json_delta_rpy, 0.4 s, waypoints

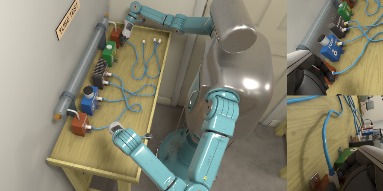R 601 -366 32, 53 8 -85, -16 99 0, 2, tips 22 35 105, 18 58 108, 6 45 63. L 413 342 177, 0 0 -100, -69 72 -1, 15, tips 17 -26 107, 17 -69 107, 6 -43 74. Base. Camera 267 762 1108, 8 -57 -81, -98 -21 5

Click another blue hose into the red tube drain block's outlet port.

{"right": {"position": {"x": -1.5, "y": -0.3, "z": -1.0}, "rotation": {"roll": 0.2, "pitch": -0.2, "yaw": 0.2}, "grip": 0.00, "thumb": {"thumb_x": -3.0, "thumb_y": 12.6, "thumb_z": -6.7}, "index": {"index_x": 3.2, "index_y": -14.6, "index_z": -8.9}, "middle": {"middle_x": 0.0, "middle_y": -0.2, "middle_z": 0.6}}, "left": {"position": {"x": 1.6, "y": -0.2, "z": -0.7}, "rotation": {"roll": 0.0, "pitch": 0.1, "yaw": 0.0}, "thumb": {"thumb_x": -0.3, "thumb_y": 0.7, "thumb_z": 0.2}, "index": {"index_x": 0.0, "index_y": 0.1, "index_z": 0.0}, "middle": {"middle_x": -0.3, "middle_y": -0.2, "middle_z": -0.1}}, "base": {"forward": 0.2, "left": 0.0, "turn_left": 0.0}}
